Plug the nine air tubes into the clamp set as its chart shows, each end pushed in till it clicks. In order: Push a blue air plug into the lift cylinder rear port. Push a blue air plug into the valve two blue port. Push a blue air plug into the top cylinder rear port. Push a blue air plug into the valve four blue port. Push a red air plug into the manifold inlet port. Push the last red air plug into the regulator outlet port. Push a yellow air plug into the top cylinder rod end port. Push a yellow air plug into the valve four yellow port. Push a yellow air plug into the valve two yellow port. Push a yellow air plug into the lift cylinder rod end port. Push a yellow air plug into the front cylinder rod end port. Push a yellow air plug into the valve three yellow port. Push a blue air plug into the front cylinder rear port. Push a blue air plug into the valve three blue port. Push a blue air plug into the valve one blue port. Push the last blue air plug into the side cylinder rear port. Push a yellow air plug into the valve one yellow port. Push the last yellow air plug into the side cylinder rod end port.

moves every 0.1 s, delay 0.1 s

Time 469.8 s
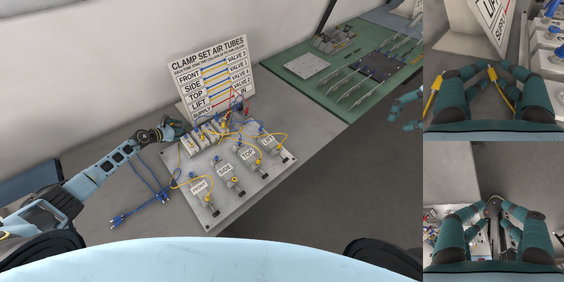C558 R639596325488599492553500415025t519480631i519521631m481520631r481479631e623549256 L466661371560549564573499432009t519513629i519488628m481488628r481510628e406606269 E502557

L500500499t500490497i500515494m500516494r500486494
Lt500508504i500488506m500490505r500511504
L499501499m500489505r500513505
Lm500487505r500514505
Lm500489503r500512503
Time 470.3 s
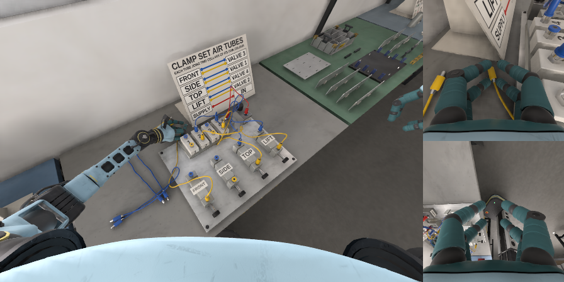C558 R639596325488599492553500415025t519480631i519521631m481520631r481479631e623549257 L466661371559548564573500432014t519516631i519485630m481485631r481515631e406606269 E502557

Lm500491502r500510502
hold
hold
Lt500497500i500504500m500501501r500500501
Lt500495500i500505500m500506500r500495500
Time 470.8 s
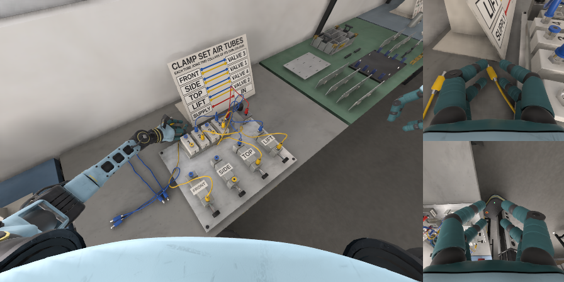C558 R639596325488599492553500415025t519480631i519521631m481520631r481479631e623549257 L466660371559548564573500432017t519517631i519483631m481480632r481518632e406606269 E502557

Li500505500m500507499r500494499
Lt500495500i500505500m500509499r500492499
Lt500495500i500505500m500509499r500493499
Lt500495500i500505500r500494500
Lt500495500i500505500m500508499r500495500
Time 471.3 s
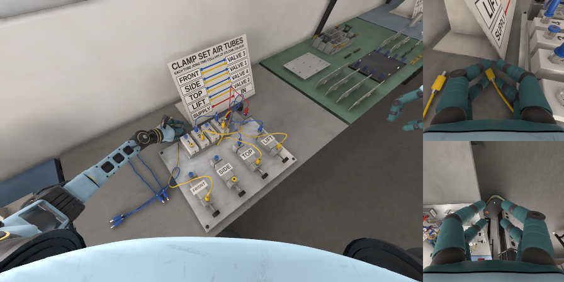C558 R639596325488599492553500415025t519480631i519521631m481520631r481479631e622549257 L465660371559548565574500432003t519509631i519490631m481484632r481510631e406606269 E502557

Lt500495500i500505500m500503499r500494500
Lt500495500i500505500r500494500
Lt500494500i500506500r500494500
Lt500496499i500506499m500504498r500495499
L500498499t500494497i500509495m500511496r500492496
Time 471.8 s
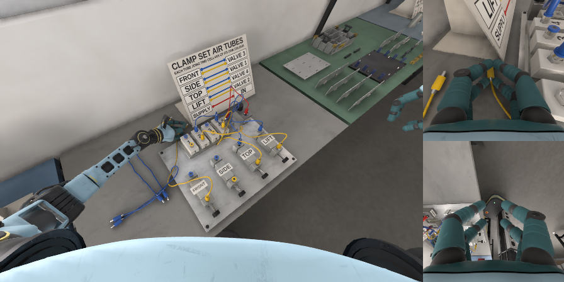C558 R639596325488599492553500415025t519480631i519521631m481520631r481479631e622549257 L466660371559548564574500432000t519505633i519492633m481485632r481504632e406606269 E502557

L499493499t500491495i500514493m500515495r500489494
L499484499i500515493m500515495r500488494
L499476499t500490496i500516493m500516495r500487494
L499479498t500490495i500517492m500517493r500485493
Lt500489495i500518491m500518492r500484492
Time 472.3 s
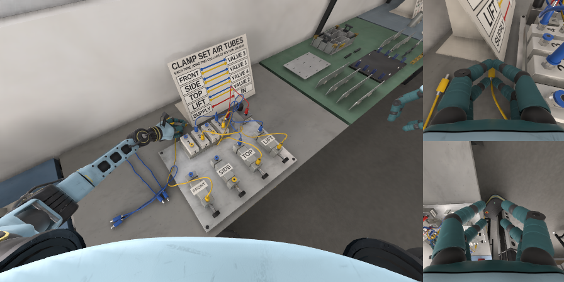C558 R639596325488599492553500415025t519480631i519521631m481520631r481479631e623549256 L466655371559549564574500432000t519504632i519493632m481488632r481505632e402604269 E502557

L500494499t500488494i500519490m500519491r500482490
Lt500487494i500521490m500520491r500481490
Lt500486493i500522488m500521490r500480489
Li500523487m500522489r500479488
Lt500485493m500523489
Lt500485492
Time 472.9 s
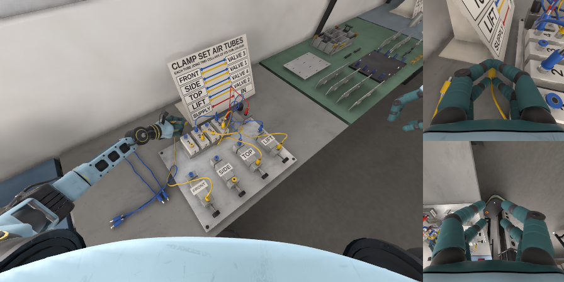C558 R639596325488599492553500415025t519480631i519521631m481520631r481479631e623549256 L466654371559549564574500432000t519504632i519494633m481488632r481504632e402603269 E502557

Li500523487
hold
hold
hold
hold
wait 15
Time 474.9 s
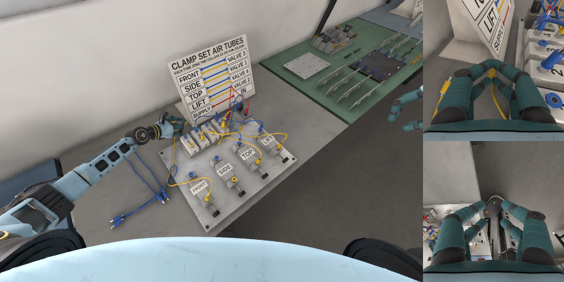C558 R639596325488599492553500415025t519480631i519521631m481520631r481479631e623549256 L466654371559549564573500432000t519504632i519494633m481488632r481505632e402603269 E502557

hold
hold
hold
hold
hold
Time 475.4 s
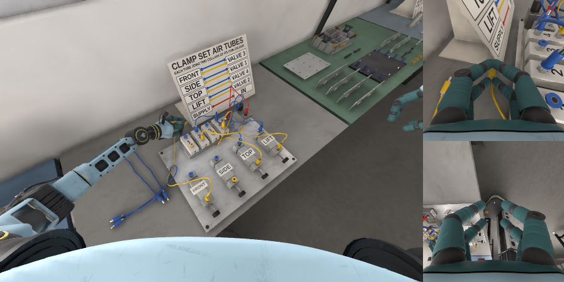C558 R639596325488599492553500415025t519480631i519521631m481520631r481479631e623549256 L466654371559549564573500432000t519504632i519494633m481488632r481505632e402603269 E502557

hold
hold
hold
hold
hold
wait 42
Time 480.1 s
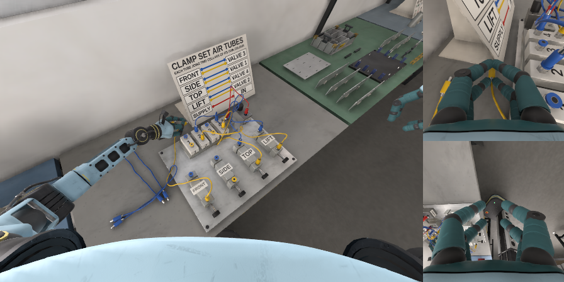C558 R639596325488599492553500415025t519480631i519521631m481520631r481479631e623549256 L466654371559549564573500432000t519504632i519494633m481489632r481505632e402603269 E502557

hold
hold
hold
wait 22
L499493499
L499484499
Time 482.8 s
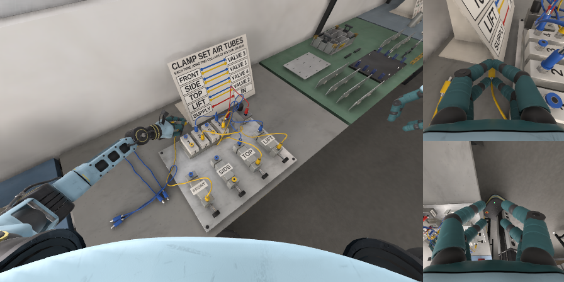C558 R639596325488599492553500415025t519480631i519521631m481520631r481479631e623549256 L466654371559549564573500432000t519504632i519494633m481489632r481504632e402603269 E502557

L500465499
L502451498e487489499
L505448497499497502500
L507455497496495503500
L508465498494490505500
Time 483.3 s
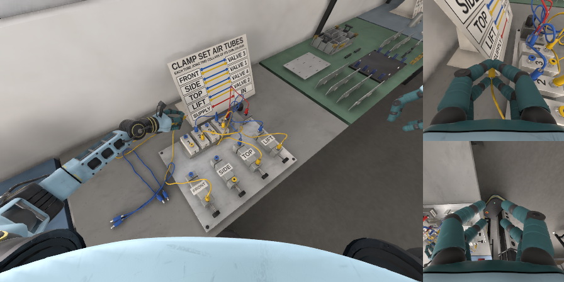C558 R639596325488599492553500415025t519480631i519521631m481520631r481479631e623549256 L466640370559549564574500433000t519504632i519494633m481489632r481504632e398600268 E502557

L509471499491487506500
L510477499489483508500
L511479499487480508500
L511481499485479508500
L512481498484478508500
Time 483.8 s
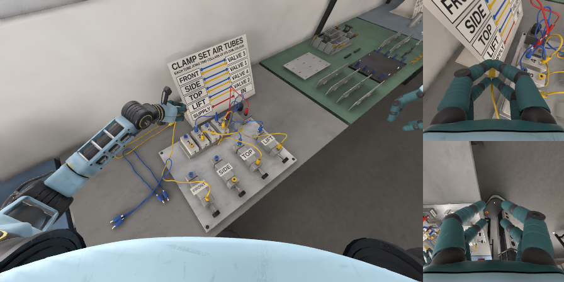C558 R639596325488599492553500415025t519480631i519521631m481520631r481479631e623549256 L471628370538564566587500450000t519504632i519494633m481489632r481504632e405603273 E502557

L514483497483478507500
L515484497483478506500e533488538
L516486497482479505500e529479541
L516487496482479504500e525471542
L515489496482479503500e526468540
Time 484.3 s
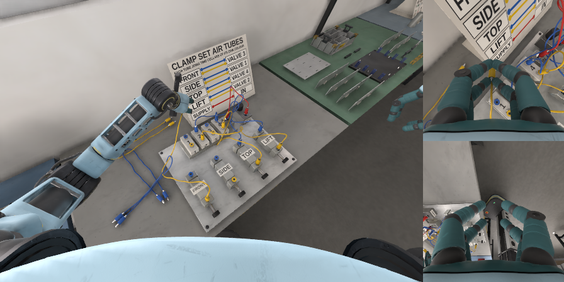C558 R639596325488599492553500415025t519480631i519521631m481520631r481479631e622549256 L476622369512582557598500479000t519504632i519494633m481488632r481504632e417598288 E502557

L516490495482479502500e527467536
L516491495482479500500e528467532
L516492495482479499500e528467528
L515493495482479498500e527467524
L514494494482479497500e527469521
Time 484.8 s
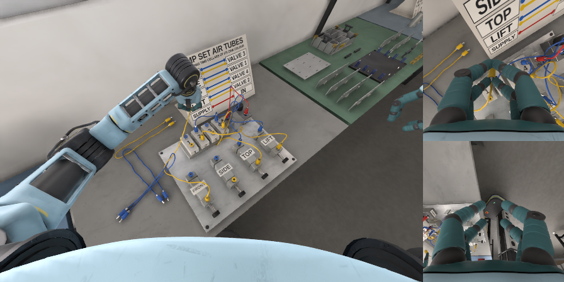C558 R639596325488599492553500415025t519480631i519521631m481520631r481479631e622549256 L482619367496594535600500510000t519504632i519494633m481488632r481504632e428585300 E502557

L513495494482479495500e528475516
L513496494483479494500
L513498494483479493500
L512499493484479493500
L511501493484479492500
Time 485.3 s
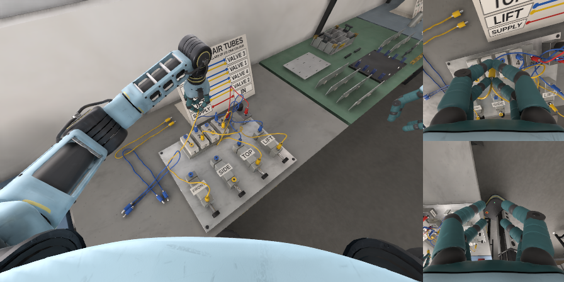C558 R639596325488599492553500415025t519480631i519521631m481520631r481479631e622549256 L488618364496600508592500539000t519504632i519494633m481489632r481504632e439577305 E502557

L510501492485479491500
L509502492486479489500
L508503491486479488500
L506505491487479488500
L505506492487478487500
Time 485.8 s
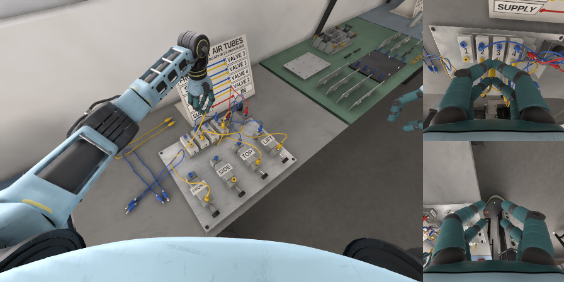C558 R639596325488599492553500415025t519480631i519521631m481520631r481479631e622549256 L493619361511599487576500565000t519504632i519494633m481489632r481504632e444576305 E502557

L505507493489478487500
L506509494490479486500
L506516494492484488500
L505523494494489492500
L504526496497494495500
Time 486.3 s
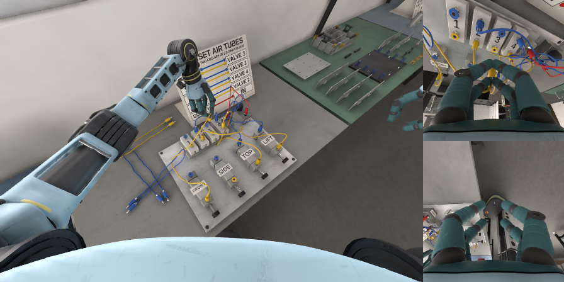C558 R639596325488599492553500415025t519480631i519521631m481520631r481479631e622549256 L496623359533592479554500584000t519504632i519494633m481489632r481504632e442582303 E502557

L502523498
L500515499
L499507499
hold
hold
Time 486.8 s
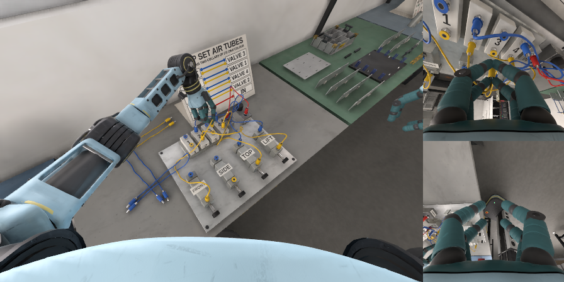C558 R639596325488599492553500415025t519480631i519521631m481520631r481479631e622549256 L497631358536591478551500586000t519504632i519494633m481489632r481504632e442584302 E502557

hold
hold
hold
hold
hold
